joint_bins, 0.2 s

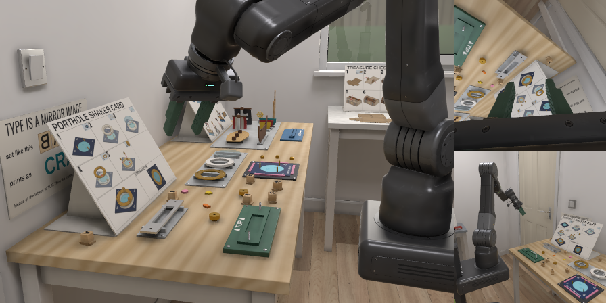R joints -55 25 87 -35 69 -72, 474 295 301, 46 -27 -84, 62 78 9, 44. Torso joints 407. Base. Camera 179 961 452, 30 -92 -26, -95 -31 -1

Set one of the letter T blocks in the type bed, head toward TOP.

157 136 100 151 139 131 101 128 128 128 128
